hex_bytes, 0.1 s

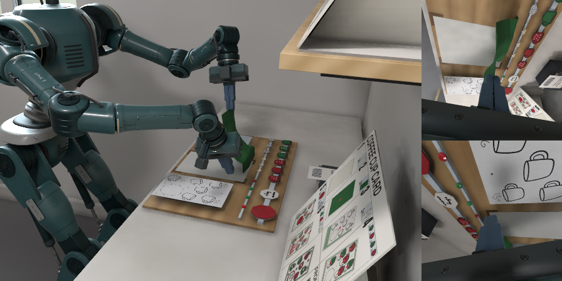R 67 512 1005, 35 85 38, -93 25 28, 0. L 72 396 1191, 8 93 -37, 94 -20 -28, 0. Base. Camera 588, 1 39 92, 100 -3 0

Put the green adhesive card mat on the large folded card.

800800800800800800FFF7CC7EA834800800800FFF800800800
